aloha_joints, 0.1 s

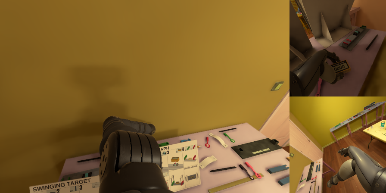R joints 28 54 21 121 73 -87 79, 498 -334 587, 40 76 -50, 86 -51 -8, 96, tips 15 -12 123, 21 106 124, 4 106 125, -13 107 122, -28 104 102. L joints -25 57 -2 67 73 -98 -134, 85 578 44, -40 24 -88, 50 87 0, 33, tips 15 -23 124, 24 -71 125, 6 -71 125, -10 -40 59, -21 -40 54. Torso joints 833. Base. Head 77 32. Camera 70 88 807, 19 83 -52, 98 -22 0
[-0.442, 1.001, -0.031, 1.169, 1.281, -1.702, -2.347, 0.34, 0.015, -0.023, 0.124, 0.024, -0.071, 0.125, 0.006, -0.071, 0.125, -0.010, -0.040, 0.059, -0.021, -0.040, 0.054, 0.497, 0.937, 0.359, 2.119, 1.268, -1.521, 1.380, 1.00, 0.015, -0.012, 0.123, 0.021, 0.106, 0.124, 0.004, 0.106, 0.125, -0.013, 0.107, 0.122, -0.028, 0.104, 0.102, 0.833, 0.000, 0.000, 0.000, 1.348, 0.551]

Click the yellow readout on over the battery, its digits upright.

[-0.447, 1.006, -0.027, 1.172, 1.286, -1.706, -2.347, 0.18, 0.019, -0.059, 0.110, 0.022, -0.051, 0.119, 0.005, -0.052, 0.118, -0.010, -0.041, 0.057, -0.021, -0.040, 0.053, 0.498, 0.937, 0.358, 2.119, 1.267, -1.521, 1.381, 1.00, 0.015, -0.012, 0.123, 0.021, 0.106, 0.124, 0.004, 0.106, 0.125, -0.013, 0.107, 0.122, -0.028, 0.104, 0.102, 0.833, 0.000, 0.000, 0.000, 1.347, 0.551]
